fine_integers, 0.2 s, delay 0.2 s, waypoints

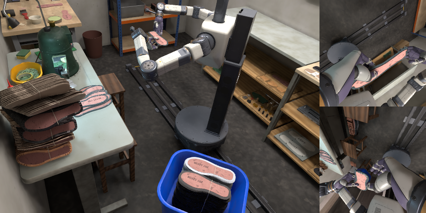R 521 -84 921, -45 89 1, 8 5 -100, 38, tips 15 21 125, 21 74 126, 4 73 125, -12 74 121, -27 77 110. L 444 55 919, -38 -92 -1, -17 6 98, 0, tips 15 -37 124, 21 -52 126, 3 -49 125, -13 -47 122, -27 -49 109. Base. Camera -265 1539 1706, 30 -70 -65, -89 -45 6
52135,-8399,92090,-15063,-4356,2959,3763,1488,2115,12465,2065,7428,12581,400,7327,12538,-1205,7439,12121,-2721,7721,10951,44362,5523,91888,15166,-4452,-1632,0,1536,-3713,12449,2125,-5199,12570,320,-4942,12536,-1298,-4690,12163,-2745,-4877,10926,0,0,0

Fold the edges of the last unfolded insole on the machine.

50929,-4588,92204,-15164,-4535,3510,2301,1496,2868,12468,2063,6522,12561,402,6542,12540,-1203,6836,12120,-2723,7179,10950,44372,5562,91886,15159,-4450,-1630,0,1468,-5411,11845,2011,-4110,12116,409,-4553,12344,-1170,-4501,12095,-2792,-4837,10906,15,-9,0
